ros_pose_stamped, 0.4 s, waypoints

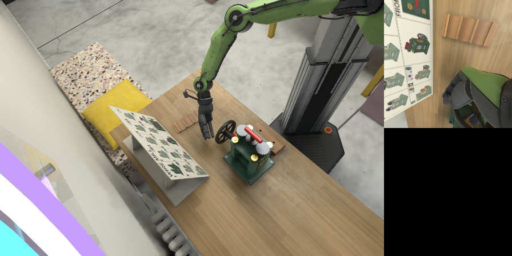R 295 -634 98, 97 16 -16, -13 -14 -98, 0, tips 15 41 124, 21 51 126, 4 50 125, -12 51 122. Base. Camera 811 -581 1071, -50 -10 -86, -1 99 -11
pose: {position: {x: 0.2952, y: -0.6344, z: 0.0979}, orientation: {x: -0.608, y: 0.456, z: -0.449, w: 0.470}}
gripper: {position: 0.0000}
thumb: {thumb_x: 0.0147, thumb_y: 0.0412, thumb_z: 0.1241}
index: {index_x: 0.0208, index_y: 0.0512, index_z: 0.1258}
middle: {middle_x: 0.0045, middle_y: 0.0497, middle_z: 0.1249}
ring: {ring_x: -0.0122, ring_y: 0.0511, ring_z: 0.1220}
base: {forward: 0.0000, left: 0.0000, turn_left: 0.000}

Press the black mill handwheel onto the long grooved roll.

pose: {position: {x: 0.2554, y: -0.5999, z: 0.1057}, orientation: {x: -0.584, y: 0.404, z: -0.417, w: 0.567}}
thumb: {thumb_x: 0.0147, thumb_y: 0.0444, thumb_z: 0.1232}
index: {index_x: 0.0210, index_y: 0.0483, index_z: 0.1248}
middle: {middle_x: 0.0037, middle_y: 0.0486, middle_z: 0.1245}
ring: {ring_x: -0.0122, ring_y: 0.0514, ring_z: 0.1220}
